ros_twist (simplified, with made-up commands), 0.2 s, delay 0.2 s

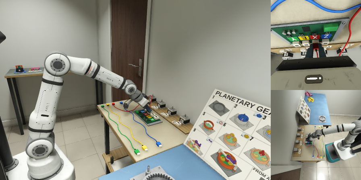R 627 -200 38, 62 -19 -76, 29 96 0, 17. Camera -80 -744 495, 68 64 -35, 70 -72 4

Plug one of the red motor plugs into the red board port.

twist: {linear: {x: 0.001, y: 0.000, z: 0.025}, angular: {x: 0.00, y: 0.00, z: 0.00}}
gripper: {position: 0.000}
